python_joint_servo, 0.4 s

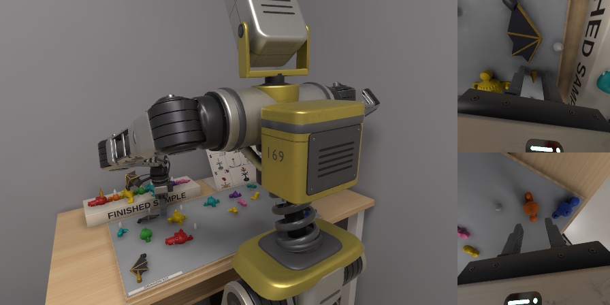R joints 83 72 -124 135 -122 64 -57, 255 -265 69, 0 1 -100, -79 -61 0, 42. L joints 70 19 -95 57 -100 70 115, 537 145 27, 0 1 -100, 97 -26 -1, 33. Torso joints 433. Base. Camera -405 377 516, 83 -48 -27, -51 -86 -4
right.servo_j([1.450, 1.262, -2.159, 2.350, -2.131, 1.115, -0.992])
right.gripper.move(0.042)
left.servo_j([1.223, 0.339, -1.661, 0.995, -1.745, 1.230, 2.009])
left.gripper.move(0.033)
torso.move(0.433)
base.move(0.000, 0.000, 0.000)

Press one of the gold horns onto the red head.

left.servo_j([1.229, 0.344, -1.660, 1.007, -1.744, 1.236, 2.013])
left.gripper.move(0.000)
